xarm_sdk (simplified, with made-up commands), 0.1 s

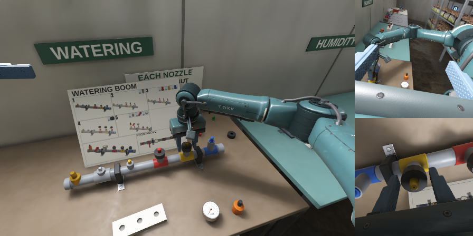R 508 -174 102, 0 -1 -100, 1 100 -1, 47. L 362 141 449, -8 -99 -7, -100 8 0, 110. Base. Camera 113 -24 549, 77 -22 -60, -28 -96 0
right.set_servo_cartesian([508.3, -174.2, 102.1, -179.6, 0.1, 179.5])
right.set_gripper_position(363)
left.set_servo_cartesian([362.0, 140.8, 449.0, 179.7, -86.0, -94.3])
left.set_gripper_position(850)
base.move(0.0, 0.0, 0.0)

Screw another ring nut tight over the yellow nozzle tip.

right.set_servo_cartesian([508.3, -174.5, 102.1, -179.6, 0.2, 179.5])
right.set_gripper_position(255)
left.set_servo_cartesian([362.0, 140.9, 449.0, 179.7, -86.0, -94.3])
base.move(0.2, 0.0, 0.0)
